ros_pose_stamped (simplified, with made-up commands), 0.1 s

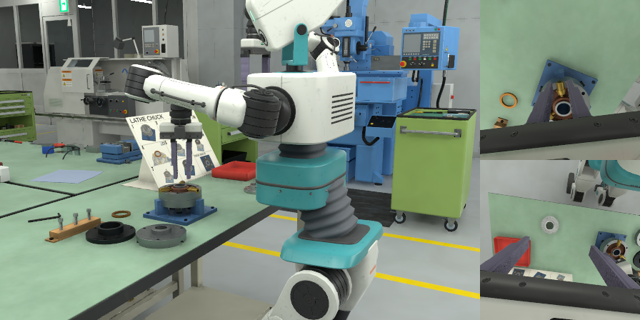R 325 -260 1172, 0 0 -100, 0 100 0, 128. L 454 -3 912, 0 1 -100, -86 -51 0, 30. Base. Camera -457 1191 1256, 49 -85 -20, -86 -50 0
right_pose: {position: {x: 0.3252, y: -0.2596, z: 1.1723}, orientation: {x: 0.000, y: 1.000, z: 0.000, w: 0.000}}
right_gripper: {position: 0.1280}
left_pose: {position: {x: 0.4539, y: -0.0033, z: 0.9122}, orientation: {x: -0.869, y: 0.495, z: 0.002, w: 0.004}}
left_gripper: {position: 0.0299}
base: {forward: 0.0000, left: 0.0000, turn_left: 0.000}

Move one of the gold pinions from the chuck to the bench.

right_pose: {position: {x: 0.3253, y: -0.2596, z: 1.1722}, orientation: {x: 0.000, y: 1.000, z: 0.000, w: 0.000}}
left_pose: {position: {x: 0.4541, y: -0.0032, z: 0.9093}, orientation: {x: -0.869, y: 0.495, z: 0.002, w: 0.003}}
base: {forward: -0.0001, left: 0.0000, turn_left: 0.000}
